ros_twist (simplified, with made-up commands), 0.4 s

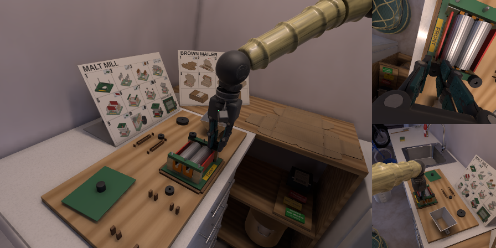R 662 -197 1014, 0 0 -100, 100 -2 0, 21. Base. Camera 519 312 1363, 40 -77 -50, -86 -50 9

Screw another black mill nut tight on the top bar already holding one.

twist: {linear: {x: 0.000, y: 0.000, z: 0.000}, angular: {x: 0.00, y: 0.00, z: -0.01}}
gripper: {position: 0.036}
cmd_vel: {linear: {x: 0.000, y: 0.000}, angular: {z: 0.000}}
